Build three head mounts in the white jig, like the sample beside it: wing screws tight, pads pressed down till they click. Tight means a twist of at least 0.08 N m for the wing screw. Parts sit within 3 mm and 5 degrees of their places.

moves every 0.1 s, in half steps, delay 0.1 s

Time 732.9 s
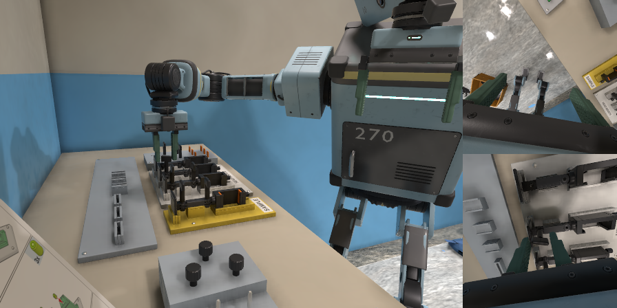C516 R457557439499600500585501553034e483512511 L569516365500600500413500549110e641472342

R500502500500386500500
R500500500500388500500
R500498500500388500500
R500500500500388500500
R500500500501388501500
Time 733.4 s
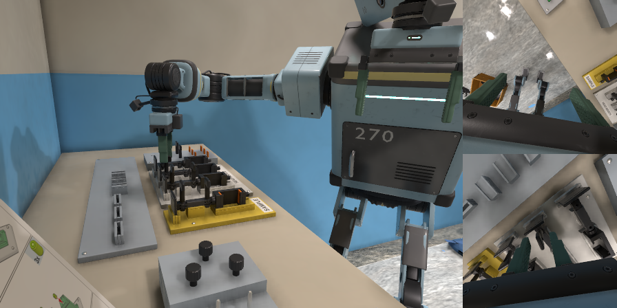C516 R457557439499600500483500599034e483513511 L569516365500600500413500549110e641472342

R500500500501388501500
R501500499500388500500
R501500499500388500500
R499500499500386500500
R499500499500386500500
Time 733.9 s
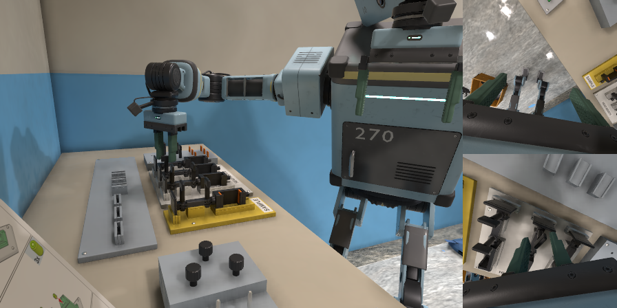C516 R457557439499600500410499543034e483513511 L569516365500600500413500549110e641472342

R500500500501388501500
R500500500501388501500e499494501
R500500500500388500500
R500500500500388500500
R500500500500388500489
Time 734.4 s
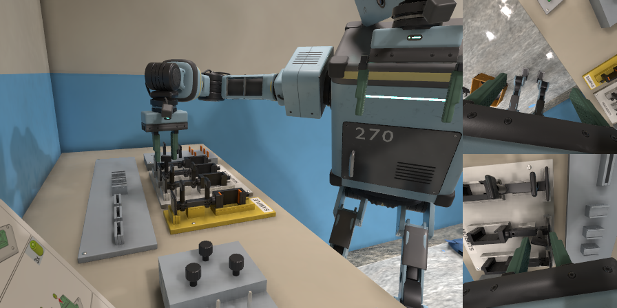C516 R457557439499600500420499441034e483512511 L569516365499600500413500549110e641472342

R500498500500388500500
R500498500500396500474
R500500500501436501500
R500502500500478500500
R500500500500496500500
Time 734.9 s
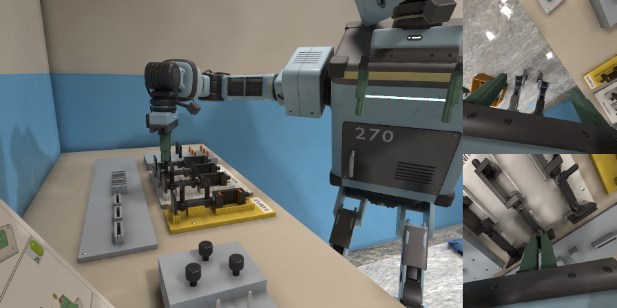C516 R457556439499600500499500400006e483512511 L569516365499600500413500549110e641472342

R500500500499508501500
R500500500499544501500
R500500500500582500500
R499500499500600500500
R499500499500604500500
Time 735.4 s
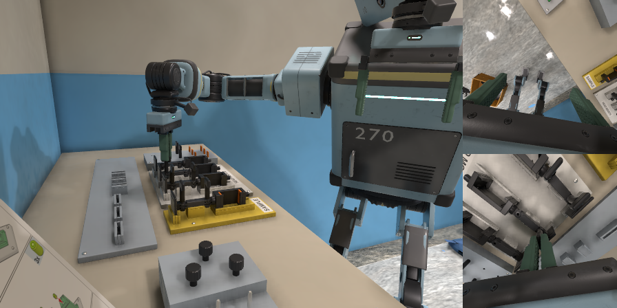C516 R457557439499600500468500405006e483513511 L569516365499600500413500549110e641472342

R500502500499602499500
R500502500499602499500
R500502500500604500500e499494501
R500502500500604500500
R500502500500602500500
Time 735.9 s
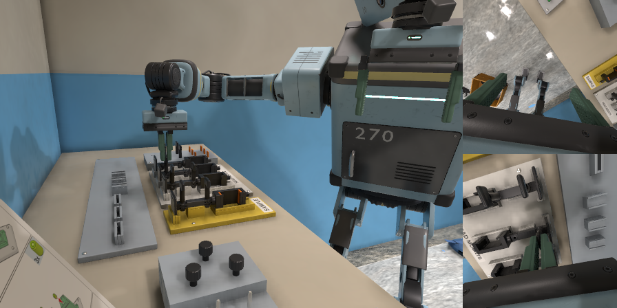C516 R457557439499600500401499484006e483512511 L569516365499600500413500549110e641472342

R500502500499604499500
R501502499499604499500
R501502499499602499500
R501502499499602499500
R501502499499604499500
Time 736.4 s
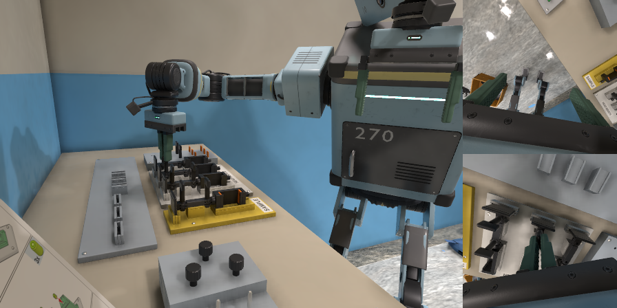C516 R457557439498600500432499573006e483513511 L569516365500600500413500549110e641472342

R501502499499604499500
R501502499499602499500
R501502499499602499500
R501502499497604497500
R501502499497604497500
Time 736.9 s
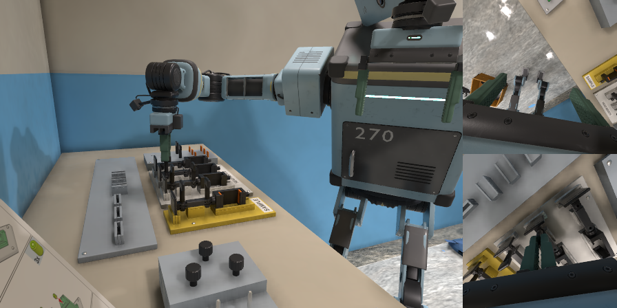C516 R457557439498600501514500599006e483513511 L569516365500600500413500549110e641472342

R501502499499600499500
R501502499499584499500
R501502499499566499500e499496501
R501502499499550499500
R501502499497538500500
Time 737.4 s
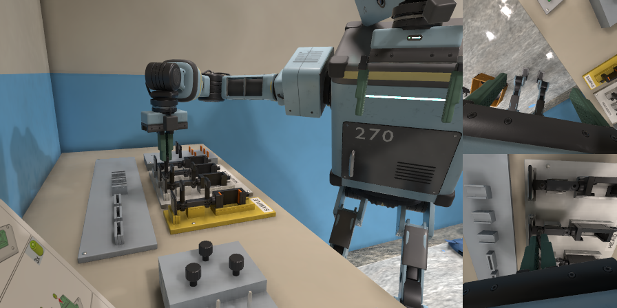C516 R457557439498600501585501552006e483512511 L569516365500600500413500549110e641472342

R501502499497528500500
R500502497499520499500
R500500497499512499500
hold
hold
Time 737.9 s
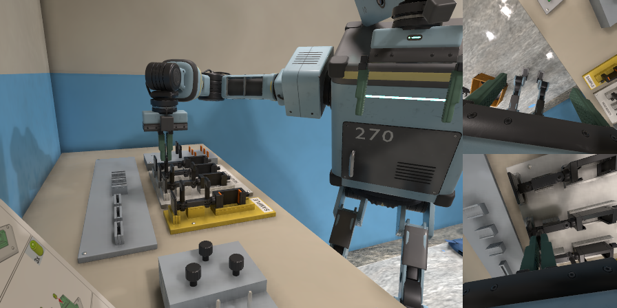C516 R457557439498600501594501534006e483512511 L569516365499600500413500549110e641472342

R501502499499500499528
hold
hold
hold
R499496501497498500504
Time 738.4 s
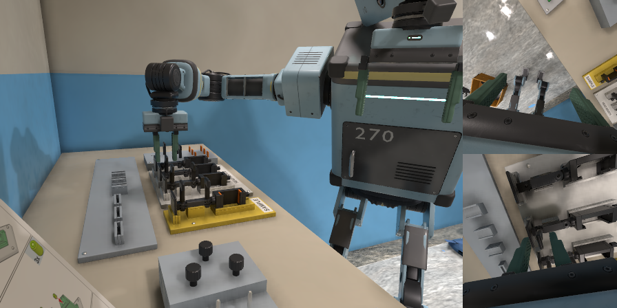C516 R457557439499600501594501534034e483512511 L569516365500600500413500549110e641472342

R496482513499490501500
R493470530500478500500
R486468557501458499500
R479474581501440501500e526552531
R476484595501432501500e533544541
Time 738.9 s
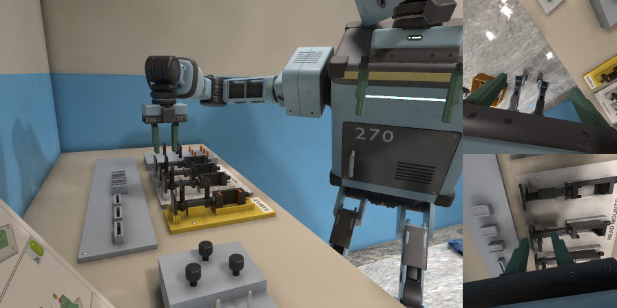C516 R455551448499600499583501556038e487522516 L569516365499600500413500549110e641472342

R475490599503428500500e535524547
R475496599503426500500e537512548
R475498599503426500500e538500549
R476502600503428500500e540490551
R476506598501428501500e540482548
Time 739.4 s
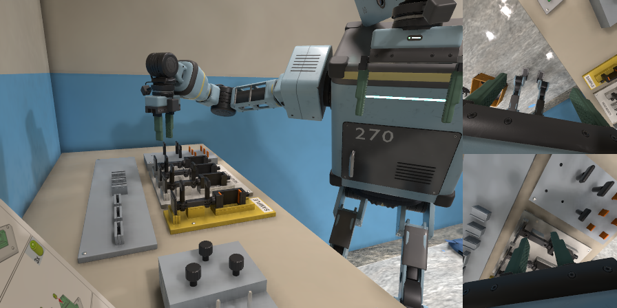C516 R448549475499600500528501596038e497524530 L569516365499600500413500549110e641473342

R476512598501428501500e541476547
R476516595501430501500e540472542
R480522576503442500500e531480531
R486526554503458500500
R493522527501478501500
